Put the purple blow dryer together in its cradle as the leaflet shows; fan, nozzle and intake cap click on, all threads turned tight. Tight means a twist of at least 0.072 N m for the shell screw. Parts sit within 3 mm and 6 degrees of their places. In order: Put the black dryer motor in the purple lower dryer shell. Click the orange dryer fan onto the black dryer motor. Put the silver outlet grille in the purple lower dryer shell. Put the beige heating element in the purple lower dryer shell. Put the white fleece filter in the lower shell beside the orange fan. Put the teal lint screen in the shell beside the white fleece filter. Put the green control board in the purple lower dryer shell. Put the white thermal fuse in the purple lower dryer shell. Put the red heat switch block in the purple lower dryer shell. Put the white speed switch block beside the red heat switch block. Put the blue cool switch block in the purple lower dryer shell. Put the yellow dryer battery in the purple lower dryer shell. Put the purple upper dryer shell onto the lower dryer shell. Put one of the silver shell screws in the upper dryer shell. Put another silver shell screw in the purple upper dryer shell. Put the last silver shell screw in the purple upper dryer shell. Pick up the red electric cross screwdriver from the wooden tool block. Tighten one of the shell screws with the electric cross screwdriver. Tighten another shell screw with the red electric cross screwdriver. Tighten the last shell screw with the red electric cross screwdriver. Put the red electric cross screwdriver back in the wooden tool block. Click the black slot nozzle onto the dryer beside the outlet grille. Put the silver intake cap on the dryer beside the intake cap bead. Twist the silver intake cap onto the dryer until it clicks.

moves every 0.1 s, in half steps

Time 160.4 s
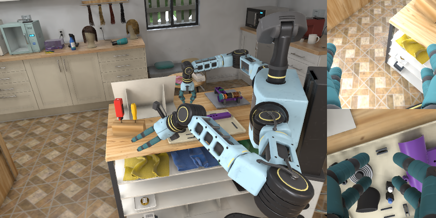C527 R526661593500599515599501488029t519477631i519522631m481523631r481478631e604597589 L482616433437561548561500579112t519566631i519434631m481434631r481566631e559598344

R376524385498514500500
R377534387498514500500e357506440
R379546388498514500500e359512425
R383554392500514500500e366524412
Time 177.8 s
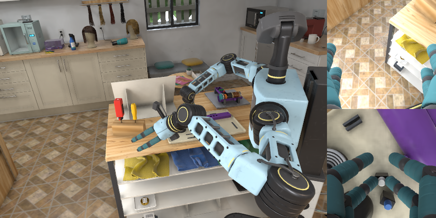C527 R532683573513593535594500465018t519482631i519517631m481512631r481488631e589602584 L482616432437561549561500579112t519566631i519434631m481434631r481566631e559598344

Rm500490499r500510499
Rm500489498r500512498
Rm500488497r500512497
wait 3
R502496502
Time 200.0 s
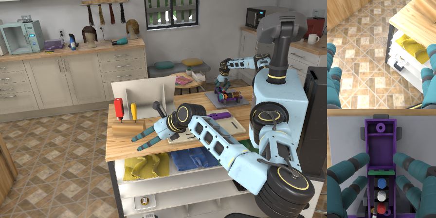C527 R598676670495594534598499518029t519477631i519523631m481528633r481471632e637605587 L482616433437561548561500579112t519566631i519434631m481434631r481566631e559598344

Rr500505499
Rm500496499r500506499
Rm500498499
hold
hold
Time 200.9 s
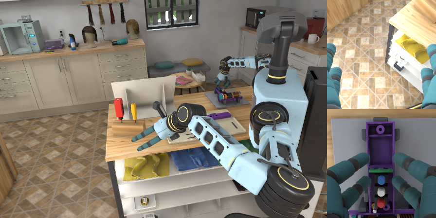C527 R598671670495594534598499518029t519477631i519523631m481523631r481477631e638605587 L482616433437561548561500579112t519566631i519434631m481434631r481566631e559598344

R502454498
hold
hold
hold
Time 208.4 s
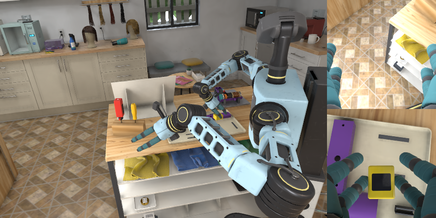C527 R575670568555581520536499407045t519469631i519531631m481524633r481475633e609600590 L482616432437561549561500579112t519566631i519434631m481434631r481566631e559598344

R536462655502444498500
R536468657502442498500
R536474659502442498500
R536476659502440500500
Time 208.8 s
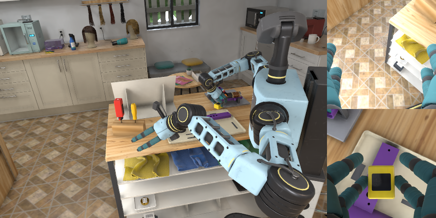C527 R580664593546582535563498422045t519469631i519531631m481524633r481475633e627602589 L482616432437561549561500579112t519566631i519434631m481434631r481566631e559598344

R536476659504442499500
R536472659504440499500e591532468
R537468661504442499500
R536464659504440499500
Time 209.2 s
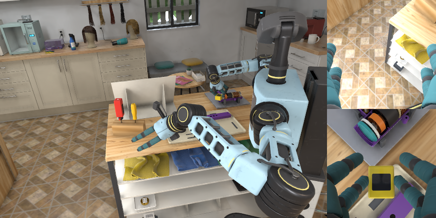C527 R584661619532582547584498446045t519469631i519531631m481524633r481475633e642606585 L482616433437561549561500579112t519566631i519434631m481434631r481566631e559598344

R538464658504442499500
R538466658504440499500
R539470660502442500500e530514482
R539478662502440502500
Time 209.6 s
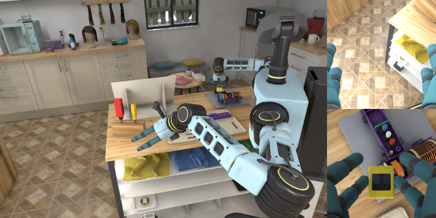C527 R589656645516582555597498475045t519469631i519531631m481524633r481475633e649608581 L482616433437561549561500579112t519566631i519434631m481434631r481566631e559598344

R537488663502440502500
R536500657504442501500
R533508645504446501500
R526522612504458501500
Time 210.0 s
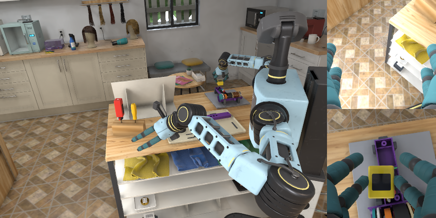C527 R594656670498583556600498506045t519469631i519531631m481524633r481475633e647608583 L482616433437561549561500579112t519566631i519434631m481434631r481566631e559598344

R520534576506472501500
R513542541
R508546519
R505548505
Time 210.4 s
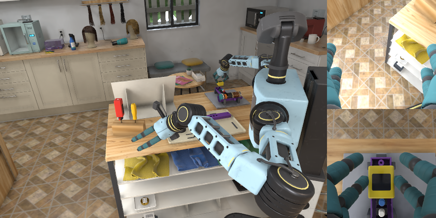C527 R596663680491582557598498518045t519469631i519531631m481524633r481475633e642606585 L482616433437561548561500579112t519566631i519434631m481434631r481566631e559598344

R502546500
R502532498
hold
R502504498
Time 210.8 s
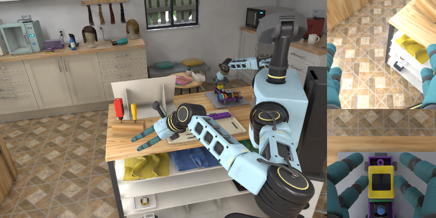C527 R597669681491582557598498518045t519469631i519531631m481524633r481475633e641606586 L482616433437561548561500579112t519566631i519434631m481434631r481566631e559598344

hold
hold
hold
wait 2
R499494494
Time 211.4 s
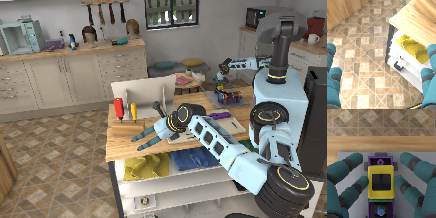C527 R597669681491582557598498518045t519469631i519531631m481524633r481475633e640606586 L482616433437561548561500579112t519566631i519434631m481434631r481566631e559598344

hold
hold
hold
hold
R502500498496498501500
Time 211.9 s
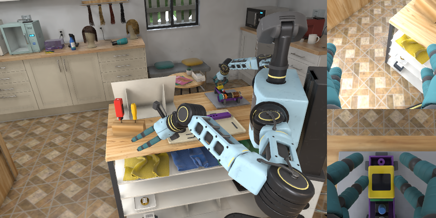C527 R596669680491582557598498518045t519469631i519531631m481524633r481475633e641606586 L482616433437561548561500579112t519566631i519434631m481434631r481566631e559598344

R502504498
R502506498494500499500
R499508496494500499500
R501506496
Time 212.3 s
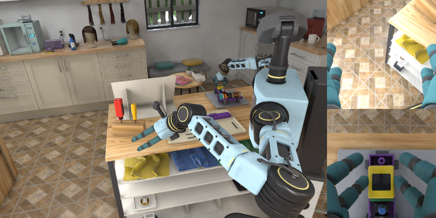C527 R596671680491583554598499519045t519469631i519531631m481524633r481475633e639605586 L482616433437561548561500579112t519566631i519434631m481434631r481566631e559598344

R501506496
R502506498498500500500
R502504498
R502502498
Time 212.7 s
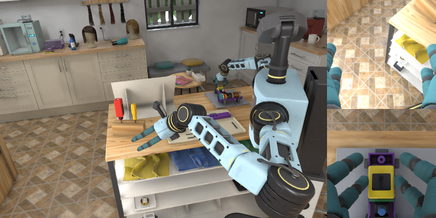C527 R596672680491584553598499519045t519469631i519531631m481524633r481475633e638605587 L482616433437561548561500579112t519566631i519434631m481434631r481566631e559598344

hold
hold
hold
R502494498
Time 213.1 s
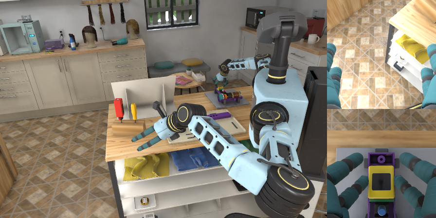C527 R596672680491584553598499519045t519469631i519531631m481524633r481475633e638605587 L482616433437561548561500579112t519566631i519434631m481434631r481566631e559598344

R502492498
R502490498
R500490498
hold
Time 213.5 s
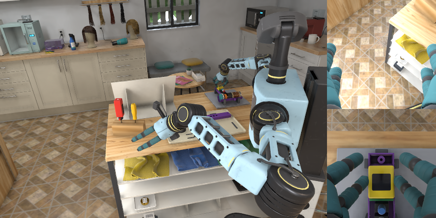C527 R596671680491584553598499519045t519469631i519531631m481524633r481475633e638605586 L482616433437561548561500579112t519566631i519434631m481434631r481566631e559598344

hold
hold
R502496498
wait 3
R502500498
R502502498
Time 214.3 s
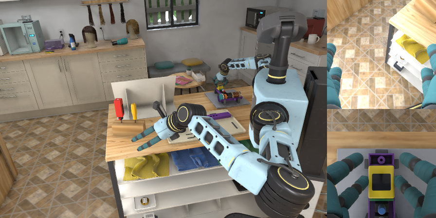C527 R596671680491584553598499519045t519469631i519531631m481524633r481475633e638605586 L482616433437561548561500579112t519566631i519434631m481434631r481566631e559598344

R502504498
R502504498
R502504498
hold
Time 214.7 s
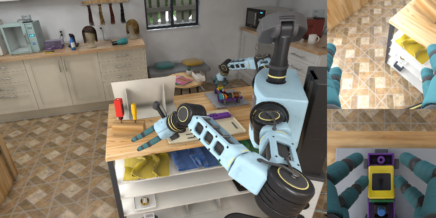C527 R596672680491584553598499519045t519469631i519531631m481524633r481475633e638605587 L482616433437561548561500579112t519566631i519434631m481434631r481566631e559598344

hold
R502500498500500498500
hold
hold
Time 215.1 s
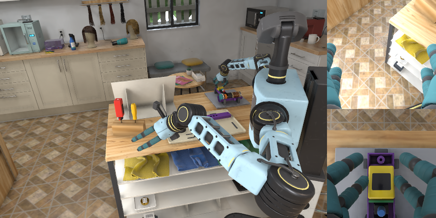C527 R597673680492584553598498519045t519469631i519531631m481524633r481475633e637605587 L482616433437561548561500579112t519566631i519434631m481434631r481566631e559598344

hold
R502494498
R502492498
R502490498
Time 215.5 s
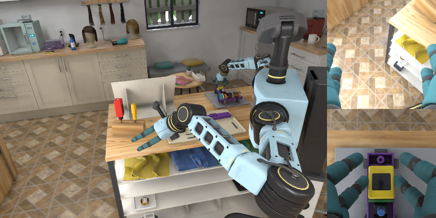C527 R597672680492584553598498519045t519469631i519531631m481524633r481475633e637605587 L482616433437561548561500579112t519566631i519434631m481434631r481566631e559598344

R502490498
hold
hold
hold
R500496498
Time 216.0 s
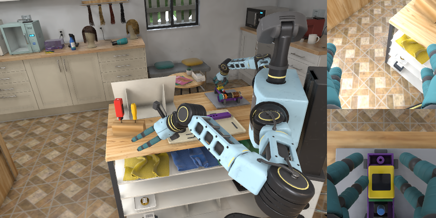C527 R597671680492584553598498519045t519469631i519531631m481524633r481475633e638605587 L482616433437561548561500579112t519566631i519434631m481434631r481566631e559598344

R500498498502498500500
R500500498
hold
R502502498
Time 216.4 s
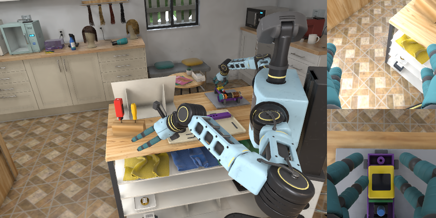C527 R596672680491584554598498519045t519469631i519531631m481524633r481475633e638605587 L482616433437561548561500579112t519566631i519434631m481434631r481566631e559598344

R502502498
hold
hold
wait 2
R500502498
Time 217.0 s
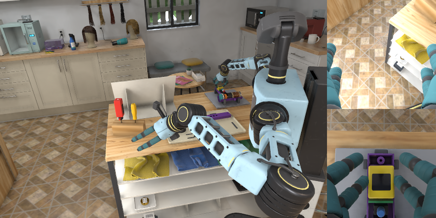C527 R597672681491584554598498519045t519469631i519531631m481524633r481475633e638605587 L482616433437561548561500579112t519566631i519434631m481434631r481566631e559598344

R500504498
R500508498
R500508498
R502508498
